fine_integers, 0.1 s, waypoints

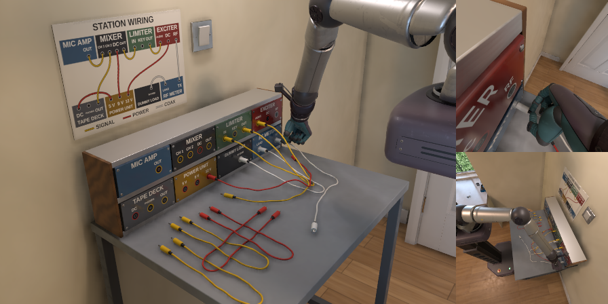R 643 -317 33, 37 31 -87, 5 -95 -31, 0, tips 15 39 106, 19 52 108, 7 45 66, -10 42 59, -21 41 53. Base. Camera -76 785 594, 61 -68 -41, -76 -65 -3
64327,-31717,3317,-27634,146,-5479,0,1468,3901,10587,1910,5156,10798,660,4459,6565,-1002,4191,5852,-2138,4121,5272,0,0,0

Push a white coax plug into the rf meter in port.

65548,-31425,3640,-27681,143,-5641,0,2007,5859,9332,2408,3268,9299,657,4463,6490,-998,4241,5721,-2102,4135,5256,32,0,8
